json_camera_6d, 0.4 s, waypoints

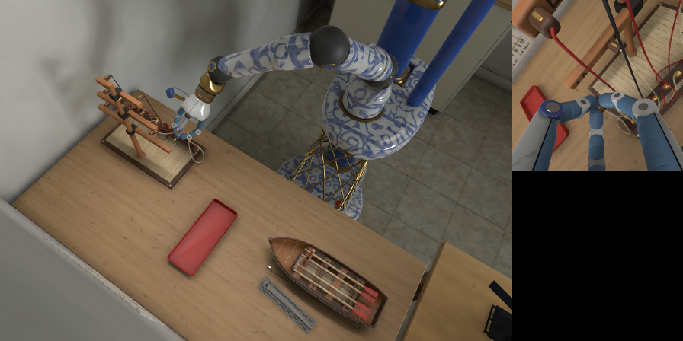R -244 -116 1147, -57 69 45, 24 -38 89, 6, tips 0 -9 145, 11 4 144, -12 5 144. Base. Camera 1152, 6 -47 -88
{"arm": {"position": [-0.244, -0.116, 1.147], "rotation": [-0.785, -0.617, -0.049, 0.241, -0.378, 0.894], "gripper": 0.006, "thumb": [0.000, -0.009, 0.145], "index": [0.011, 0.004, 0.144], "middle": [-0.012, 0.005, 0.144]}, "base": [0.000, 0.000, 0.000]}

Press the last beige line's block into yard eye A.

{"arm": {"position": [-0.248, -0.110, 1.146], "rotation": [-0.783, -0.620, -0.052, 0.237, -0.374, 0.897], "gripper": 0.000, "thumb": [0.000, -0.005, 0.143], "index": [-0.009, 0.000, 0.133], "middle": [0.008, 0.001, 0.132]}, "base": [0.000, 0.000, 0.000]}
